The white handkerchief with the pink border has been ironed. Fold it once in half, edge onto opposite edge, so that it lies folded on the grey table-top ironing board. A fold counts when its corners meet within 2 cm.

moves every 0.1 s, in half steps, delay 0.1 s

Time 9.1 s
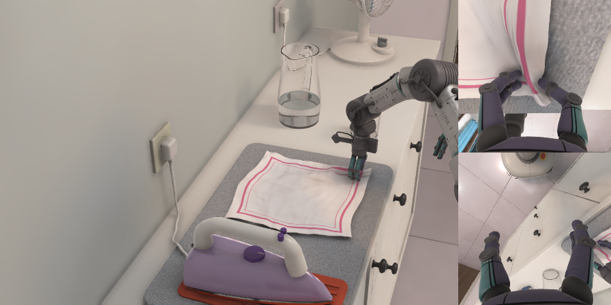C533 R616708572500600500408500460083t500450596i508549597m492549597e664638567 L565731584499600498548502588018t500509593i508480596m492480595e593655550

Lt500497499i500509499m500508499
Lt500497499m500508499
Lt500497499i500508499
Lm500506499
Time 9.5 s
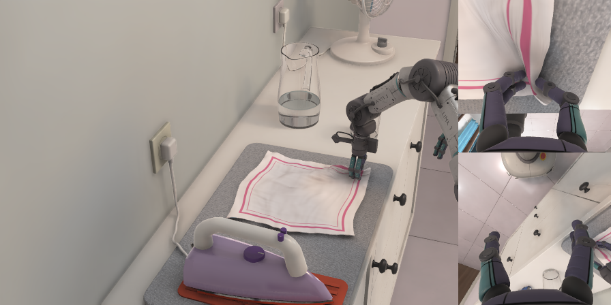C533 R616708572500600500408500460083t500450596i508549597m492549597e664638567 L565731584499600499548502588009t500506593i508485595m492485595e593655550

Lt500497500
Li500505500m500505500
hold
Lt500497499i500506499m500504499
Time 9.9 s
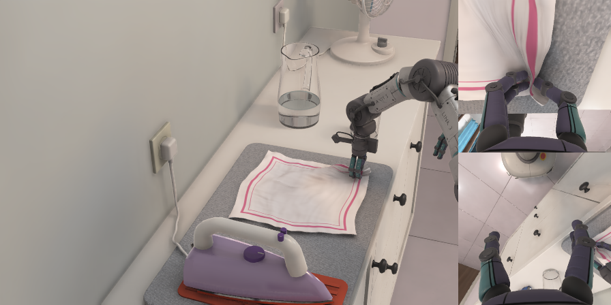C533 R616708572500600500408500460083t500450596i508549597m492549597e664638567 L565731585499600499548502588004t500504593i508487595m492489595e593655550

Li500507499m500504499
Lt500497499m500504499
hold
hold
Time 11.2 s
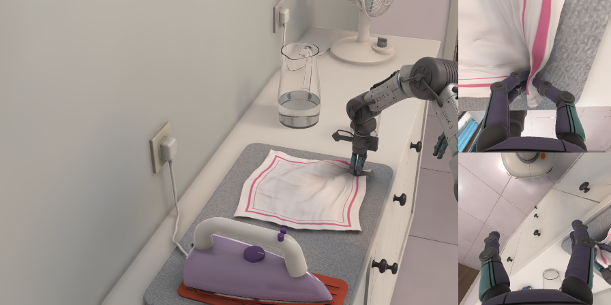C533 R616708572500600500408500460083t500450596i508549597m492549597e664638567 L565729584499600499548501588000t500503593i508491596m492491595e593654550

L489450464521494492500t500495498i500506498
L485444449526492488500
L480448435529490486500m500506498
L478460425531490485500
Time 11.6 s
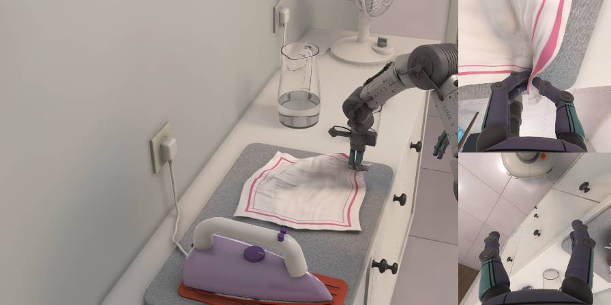C533 R616708572500600500408500460083t500450596i508549597m492549597e664638567 L562719575506599516543483589000t500502594i508491596m492491596e589641540

L477474420532492487500
L476490416531492488500i500507498
L476508416529490486500
L477528420529490486500
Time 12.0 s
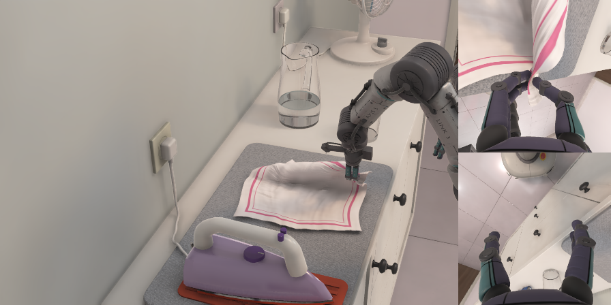C533 R616708572500600500408500460083t500450596i508549597m492549597e664638567 L557714558514591540533458584000t500503594i508491596m492492596e575632515

L480544428529492486500t500494497e427552390
L486552443526492488500m500506498e444554427
L491550460521494492500e462546461
L494536475e477532485
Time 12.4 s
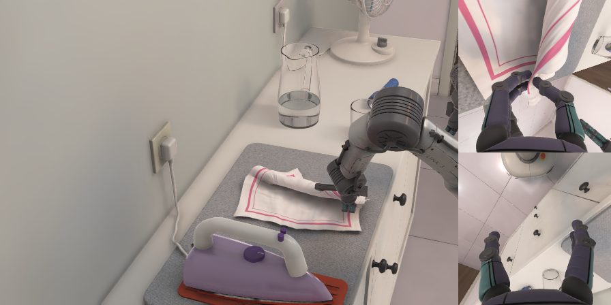C533 R616708572500600500408500460083t500450596i508549597m492549597e664638567 L554723544519578559523438575000t500503594i508491596m492492596e560642492

L495522486e488518497
L498510494500500500500e494508499
hold
hold
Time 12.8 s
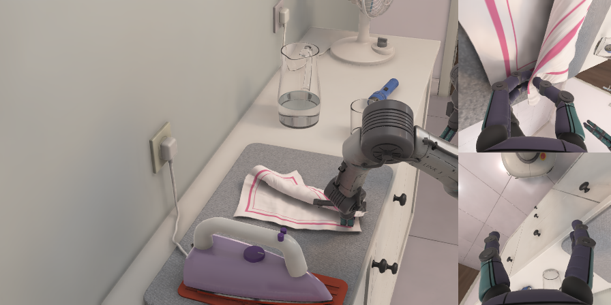C533 R616708572500600500408500460083t500450596i508549597m492549597e664638567 L553728541519576562522435573000t500503594i508491596m492492596e557646490

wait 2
L500498500i500506498m500505498
L501496502t500504501i500498500m500498500
Lt500518503i500487501m500486501e504494512
L501498502t500525502i500481500m500480501
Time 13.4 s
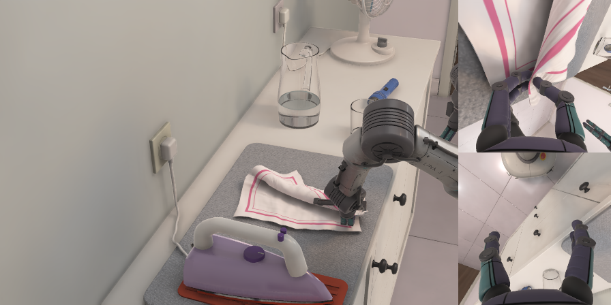C533 R616708572500600500408500460083t500450596i508549597m492549597e664638567 L553727541519576562522435573002t500504594i508491596m492491596e557646490

L500496503t500522501i500483500
Le504492512
L500490497
L499482496e515480514
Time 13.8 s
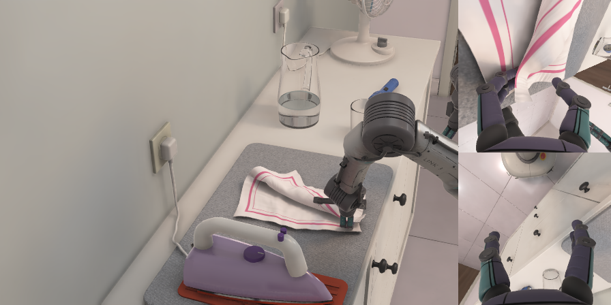C533 R616708572500600500408500460083t500450596i508549597m492549597e664638567 L553727542519576562522436573043t500528596i508473597m492473597e558645493

L496476495500502500500e523472525
L493470497497504502500e529468536
L487468507493512507500e536468553
L481468519489520513500e538474569
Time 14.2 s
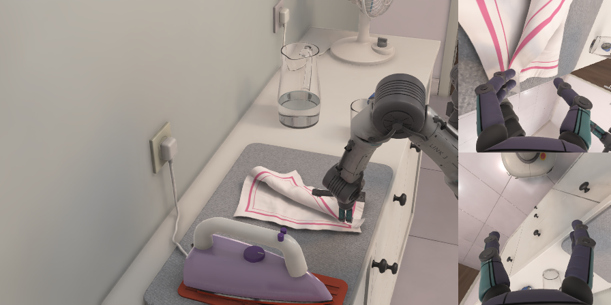C533 R616708572500600500408500460083t500450596i508549597m492549597e664638567 L552721541519578560525437574046t500529596i508472597m492472597e562639498

L475472530486524515500e534484571
L474476539485526516500e528494566
L473480542485528516500e525504561
L472486543485528516500
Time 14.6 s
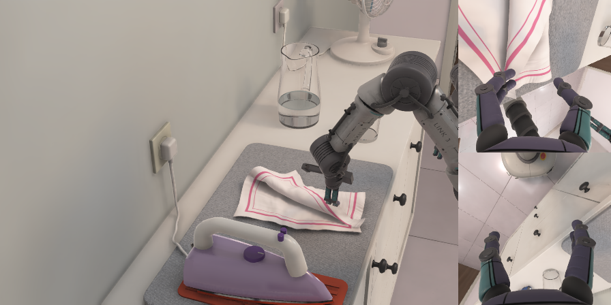C533 R616708572500600500408500460083t500450596i508549597m492549597e664638567 L547715548520586547545449573046t500529596i508472597m492472597e570635513

L471490546485526516500
L472492547485526516500
L472494547485528516500
L472498547485528516500
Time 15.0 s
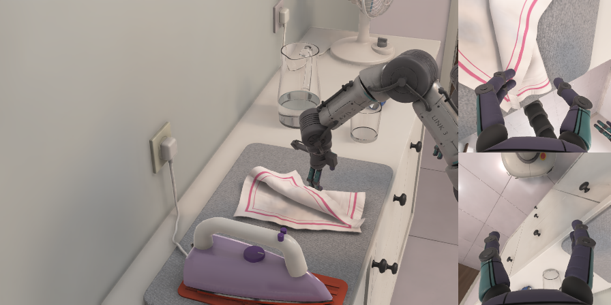C533 R616708572500600500408500460083t500450596i508549597m492549597e664638567 L540714558518593532565465567046t500529596i508472597m492472597e573639526

L471502546486526518500
L473504544486526518500
L474506546483528517500
L474510546483528517500
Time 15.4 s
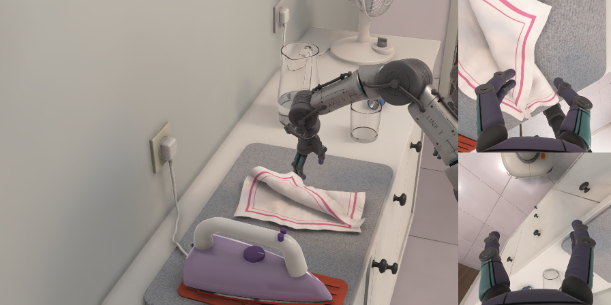C533 R616708572500600500408500460083t500450596i508549597m492549597e664638567 L535714566512597519580479556046t500529596i508472597m492472597e574647535

L476514545485528516500
L476520542486526515500
L478528538488520514500
L484534532493514510500
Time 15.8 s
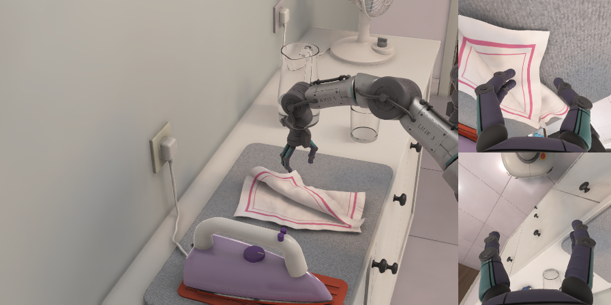C533 R616708572500600500408500460083t500450596i508549597m492549597e664638567 L528718577501600504592497538046t500529596i508472597m492472597e571659543

L490530520496508505500
L494524509
L498514501
hold
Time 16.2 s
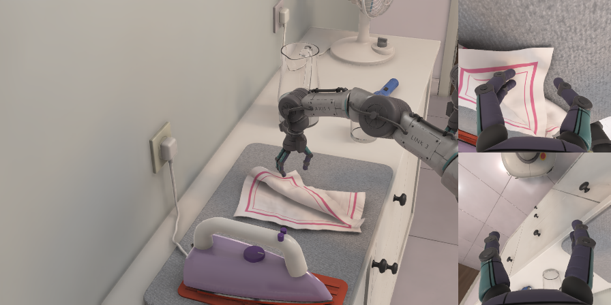C533 R616708572500600500408500460083t500450596i508549597m492549597e664638567 L526725580498600501594502533046t500529596i508472597m492472597e568671544

hold
hold
hold
L498504504501494502500
L496512505504486502500
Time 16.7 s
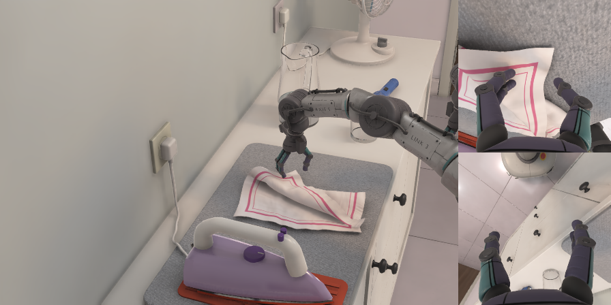C533 R616708572500600500408500460083t500450596i508549597m492549597e664638567 L526725581498600501594502534046t500529596i508472597m492472597e568671545

L496518505504480502500
L496522505502476503500
L497520502501478502500
L498516501503482500500
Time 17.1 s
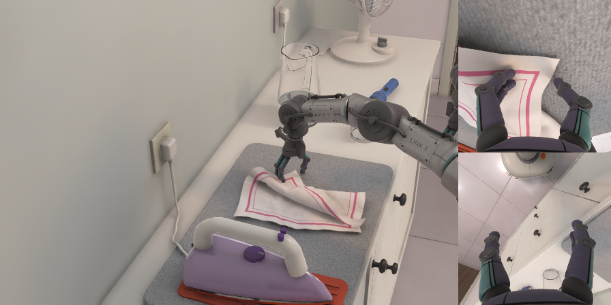C533 R616708572500600500408500460083t500450596i508549597m492549597e664638567 L525729582495600503588503548046t500529596i508472597m492472597e568674545

L500510500
hold
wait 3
Lt500497500i500504500m500503500
L500504500t500495500i500505500m500505500
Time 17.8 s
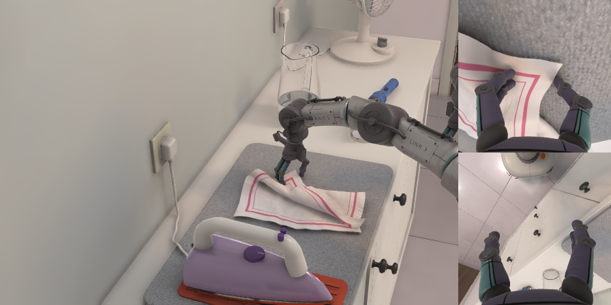C533 R616708572500600500408500460083t500450596i508549597m492549597e664638567 L525731582495600503585502553046t500529596i508472597m492472597e568675545

Li500505500
L500506500t500495500i500505500
Lt500495500i500505500m500505500
L499508498i500505500
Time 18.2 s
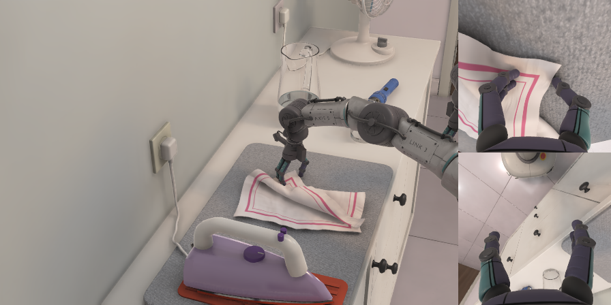C533 R616708572500600500408500460083t500450596i508549597m492549597e664638567 L525731582495600504585502553040t500527596i508478597m492472597e568675545

Lt500495500i500505500
Li500505500
Li500505500
Li500505500
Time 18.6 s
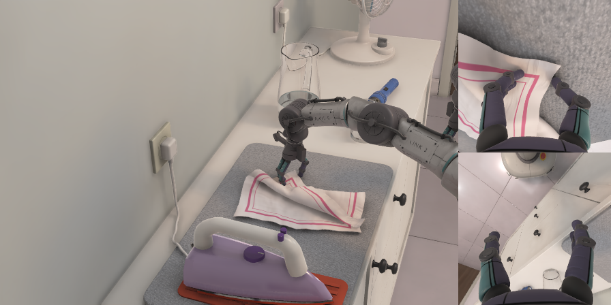C533 R616708572500600500408500460083t500450596i508549597m492549597e664638567 L525731582495600504585502553037t500527596i508483597m492473597e568676545

Li500505500m500501500
Li500505500
Lt500499500i500505500
Li500506500
hold
Lt500499500i500504500
Lt500495499i500504498m500503500
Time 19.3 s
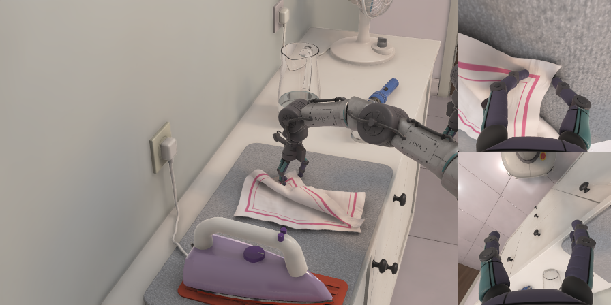C533 R616708572500600500408500460083t500450596i508549597m492549597e664638567 L525731582495600504585502553035t500527596i508488597m492473597e568675545

Lt500490498i500508497m500507499
Lt500487498i500509497m500509499
Lt500489498i500508497
Lt500492498i500506498m500511499
L503508500t500495499i500505499m500512499
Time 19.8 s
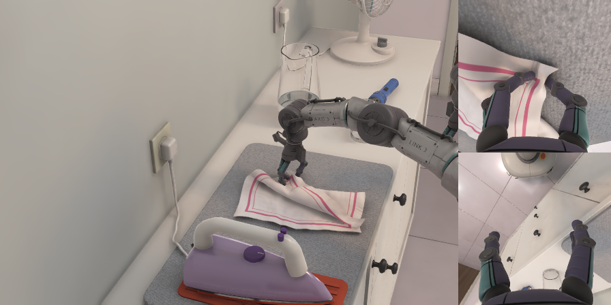C533 R616708572500600500408500460083t500450596i508549597m492549597e664638567 L525731582495600503585503553019t500516594i508496595m492474596e568676545

Lt500496499i500504499m500512499
Lt500497500i500504500
Lm500512499
Lt500497499i500504499m500512499
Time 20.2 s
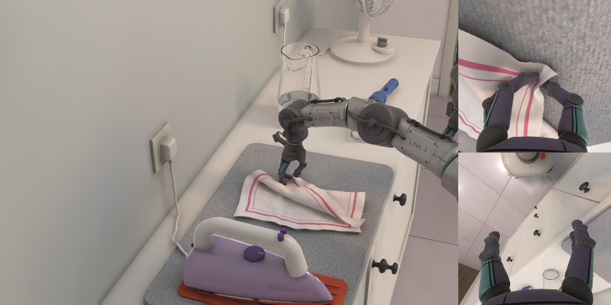C533 R616708572500600500408500460083t500450596i508549597m492549597e664638567 L525731582494600503585503553011t500511593i508500594m492477595e568676545

Lt500497499i500505498m500512499
hold
Lt500496499
hold
L500500500500500500500
Lm500509499
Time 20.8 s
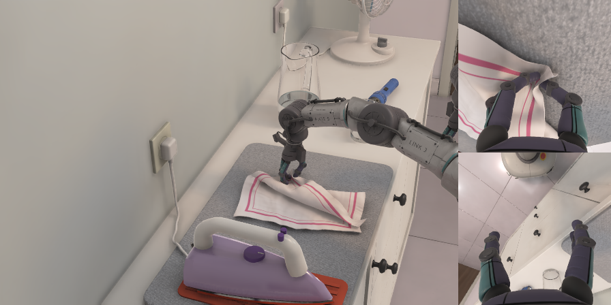C533 R616708572500600500408500460083t500450596i508549597m492549597e664638567 L525731582494600503585503553008t500511594i508501595m492482595e568676545

L503502500t500496499i500506498m500506500
L503500500502498499500t500495499m500504500
L500496500
L499490498t500494498i500507497m500504499
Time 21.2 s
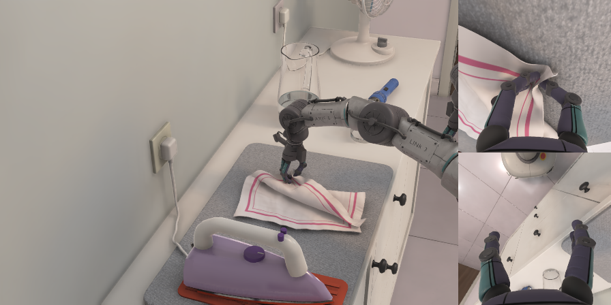C533 R616708572500600500408500460083t500450596i508549597m492549597e664638567 L525731582494600503585503553004t500511594i508501595m492489595e568675545

L496482495502498499500i500508497
L492470489508490494500t500494498m500502500
L487460482513482491500
L481454474516478488500t500493497i500508496m500501500
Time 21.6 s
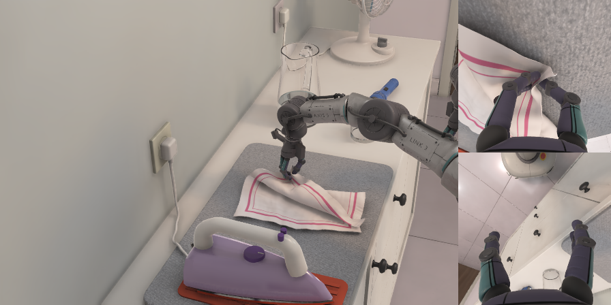C533 R616708572500600500408500460083t500450596i508549597m492549597e664638567 L524729581496600505583501555002t500510594i508501596m492492594e568672544

L477452468518474487500t500492497i500509496m500502500
L472456461518472484500
L468464456518472484500
L463474453519474486500
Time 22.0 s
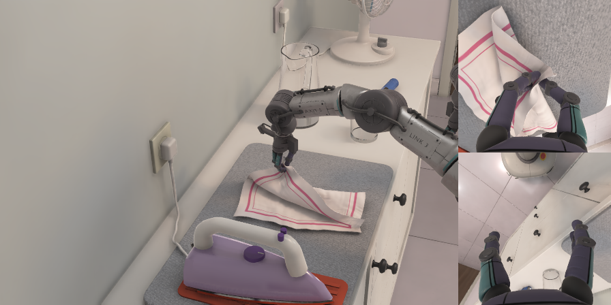C533 R616708572500600500408500460083t500450596i508549597m492549597e664638567 L519718574504598519569483570001t500510595i508502597m492494595e564663538

L461486449518474487500t500491497
L462500448519472486500m500501500
L464512450519472486500
L466526453519472486500t500491496m500502499
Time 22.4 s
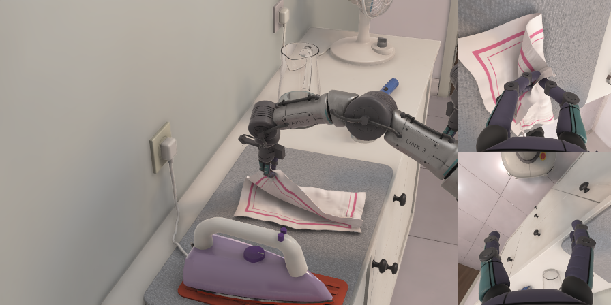C533 R616708572500600500408500460083t500450596i508549597m492549597e664638567 L511714563509593535551466579001t500510595i508502597m492494595e557660528

L468536456518474487500
L474542464516476488500
L480542472516478488500
L487536482511486492500
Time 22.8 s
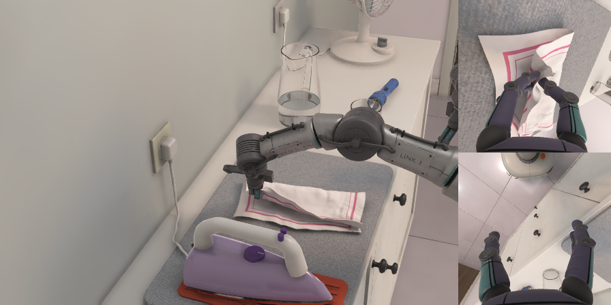C533 R616708572500600500408500460083t500450596i508549597m492549597e664638567 L504722554509586549530450581000t500510596i508502597m492495594e551666519

L492528489505494496500
L497516492500498500500
hold
hold
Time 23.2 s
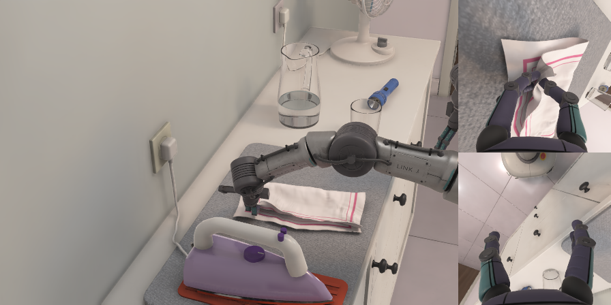C533 R616708572500600500408500460083t500450596i508549597m492549597e664638567 L502728551509583554523445580000t500510596i508502597m492495594e549671516

hold
hold
L501498502
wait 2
L492500503
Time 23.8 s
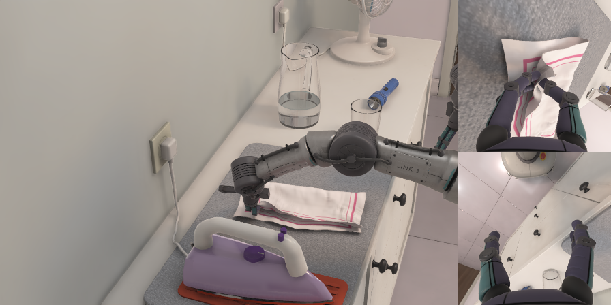C533 R616708572500600500408500460083t500450596i508549597m492549597e664638567 L502728551509584554523445581000t500510596i508502597m492495594e549670516

L485500506
L483500507
L485498506
hold
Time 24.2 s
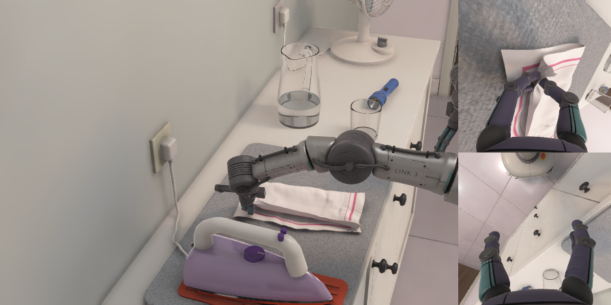C533 R616708572500600500408500460083t500450596i508549597m492549597e664638567 L500728552509584554523445581000t500510596i508502597m492495594e548676516

hold
hold
L500500500
hold
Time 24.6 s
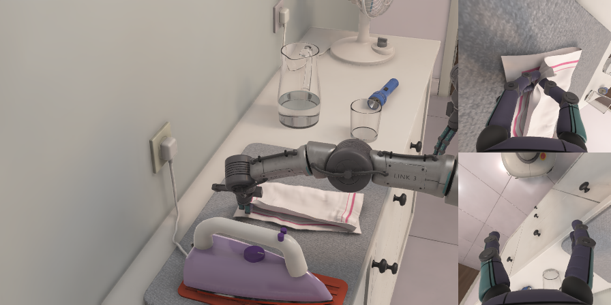C533 R616708572500600500408500460083t500450596i508549597m492549597e664638567 L499728553509584554523445581000t500510596i508502597m492495594e548680516

hold
Lt500494497i500505497m500498501
L501498502t500506500i500489501m500488503
L501496502t500518501i500473501m500478503
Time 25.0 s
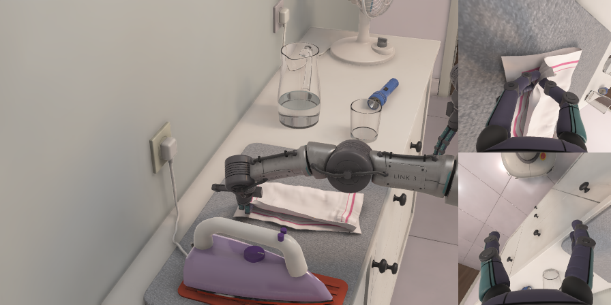C533 R616708572500600500408500460083t500450596i508549597m492549597e664638567 L498728553509584554523445581001t500510595i508501597m492494595e547680516

L501496502t500521501i500471500m500477501
L501496502i500477499m500484500
L501496502
L501494502
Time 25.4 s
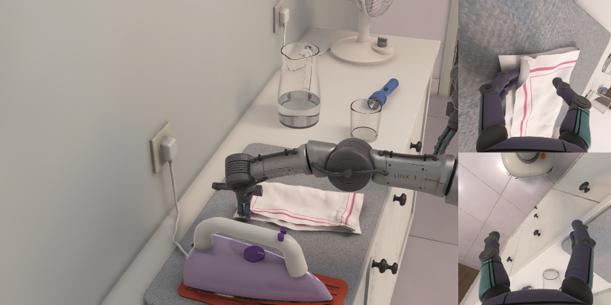C533 R616708572500600500408500460083t500450596i508549597m492549597e664638567 L499727553509584554523445581045t500529596i508474597m492472597e548679516

L502488499
L499480496
L500472493496500501500
L503464493487500502500
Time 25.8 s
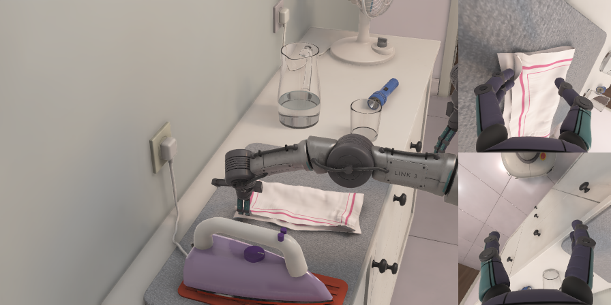C533 R616708572500600500408500460083t500450596i508549597m492549597e664638567 L499724553508584554523446581049t500531596i508470597m492470597e548677516

L507454493476502505500
L513446493469502505500
L519444496466500505500
L527446500465502506500
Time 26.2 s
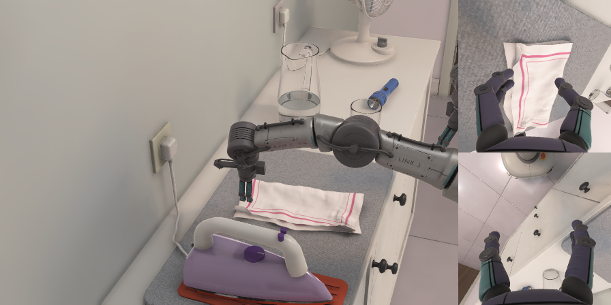C533 R616708572500600500408500460083t500450596i508549597m492549597e664638567 L501714551506593537525463589049t500531596i508470597m492470597e550668519

L531448502466502507500
L534452503467502506500
L536456506467502506500
L532466506474500504500
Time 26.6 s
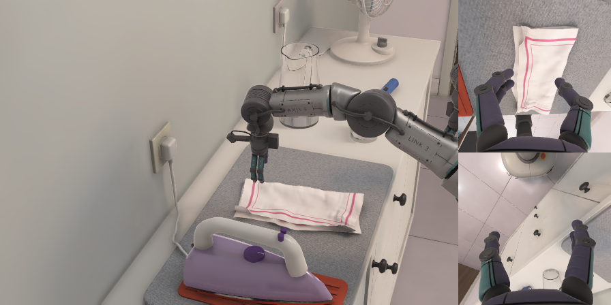C533 R616708572500600500408500460083t500450596i508549597m492549597e664638567 L507703551502599512528488595049t500531596i508470597m492470597e557658526

L522478504482500503500
L511488502491500501500
hold
L502500499
